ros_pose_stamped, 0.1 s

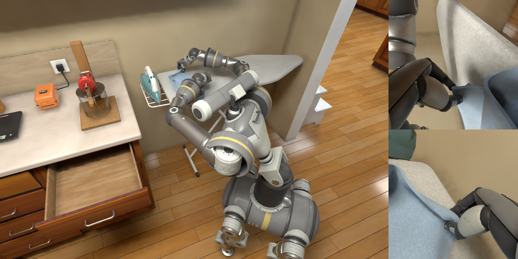R 798 -518 904, 10 -3 -99, 94 -33 11, 0, tips 13 35 103, 18 48 106, 3 45 105, -10 41 102, -23 42 92. L 591 -414 932, 55 -50 -67, 61 79 -9, 0, tips 12 -31 104, 14 -45 106, 6 -37 53, -8 -34 48, -18 -34 44. Camera 137 764 1768, 28 -65 -71, -92 -40 0
right_pose: {position: {x: 0.7978, y: -0.5183, z: 0.9044}, orientation: {x: 0.815, y: 0.577, z: 0.032, w: 0.044}}
right_gripper: {position: 0.0000}
right_thumb: {thumb_x: 0.0133, thumb_y: 0.0353, thumb_z: 0.1034}
right_index: {index_x: 0.0183, index_y: 0.0477, index_z: 0.1057}
right_middle: {middle_x: 0.0033, middle_y: 0.0453, middle_z: 0.1046}
right_ring: {ring_x: -0.0103, ring_y: 0.0406, ring_z: 0.1020}
right_little: {little_x: -0.0231, little_y: 0.0424, little_z: 0.0920}
left_pose: {position: {x: 0.5914, y: -0.4137, z: 0.9318}, orientation: {x: 0.280, y: 0.871, z: -0.168, w: 0.367}}
left_gripper: {position: 0.0000}
left_thumb: {thumb_x: 0.0118, thumb_y: -0.0312, thumb_z: 0.1040}
left_index: {index_x: 0.0136, index_y: -0.0455, index_z: 0.1058}
left_middle: {middle_x: 0.0056, middle_y: -0.0373, middle_z: 0.0529}
left_ring: {ring_x: -0.0080, ring_y: -0.0343, ring_z: 0.0485}
left_little: {little_x: -0.0179, little_y: -0.0335, little_z: 0.0439}

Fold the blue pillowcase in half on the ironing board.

right_pose: {position: {x: 0.7978, y: -0.5183, z: 0.9035}, orientation: {x: 0.815, y: 0.577, z: 0.032, w: 0.044}}
right_thumb: {thumb_x: 0.0148, thumb_y: 0.0527, thumb_z: 0.0950}
right_index: {index_x: 0.0168, index_y: 0.0353, index_z: 0.1010}
right_middle: {middle_x: 0.0037, middle_y: 0.0412, middle_z: 0.1027}
right_little: {little_x: -0.0230, little_y: 0.0428, little_z: 0.0920}
left_pose: {position: {x: 0.5934, y: -0.4113, z: 0.9395}, orientation: {x: 0.278, y: 0.873, z: -0.172, w: 0.362}}
left_thumb: {thumb_x: 0.0148, thumb_y: -0.0479, thumb_z: 0.0975}
left_index: {index_x: 0.0175, index_y: -0.0268, index_z: 0.0974}
left_middle: {middle_x: 0.0055, middle_y: -0.0369, middle_z: 0.0533}
left_ring: {ring_x: -0.0081, ring_y: -0.0345, ring_z: 0.0483}
left_little: {little_x: -0.0176, little_y: -0.0335, little_z: 0.0439}
